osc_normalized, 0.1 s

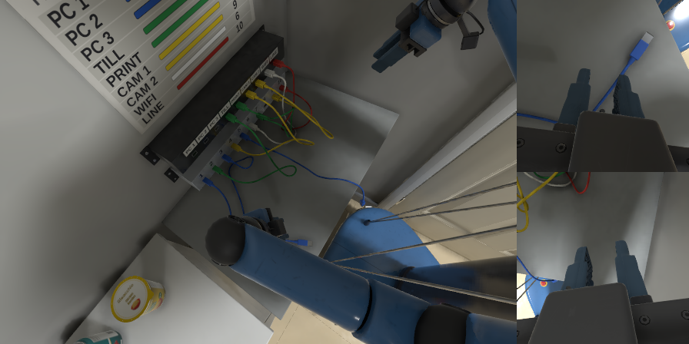R 385 -258 1043, 47 14 -87, 31 -95 1, 28. L 394 184 879, -14 -40 -91, -76 63 -16, 28. Base. Camera 308 269 1464, 34 -29 -90, -81 -57 -13

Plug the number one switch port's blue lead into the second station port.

[0.000, 0.000, 0.000, 0.000, 0.000, 0.000, 0.41, -0.047, -0.001, -0.028, 0.083, -0.010, -0.173, 0.41, 0.000, 0.000, 0.000]
